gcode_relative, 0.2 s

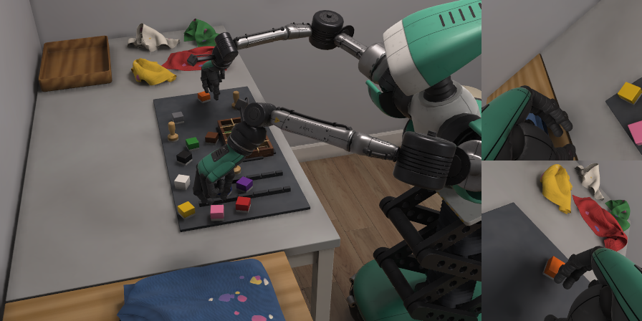R 594 -525 872, -1 -2 -100, 20 -98 2, 42, tips 15 19 124, 24 75 126, 6 76 126, -10 40 66, -22 39 60. L 705 97 943, -1 1 -100, -100 0 1, 15, tips 15 -32 125, 24 -62 126, 6 -62 125, -10 -40 66, -21 -39 59. Base. Camera 860 1093 1721, -17 -81 -56, -97 24 -4

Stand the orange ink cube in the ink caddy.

T1 G91 G1 X10.4 Y-39.9 Z-0.1 A0.6 B0.0 C2.9 S41.9
T2 G91 G1 X0.0 Y0.0 Z0.0 A0.0 B0.0 C0.0 S15.5
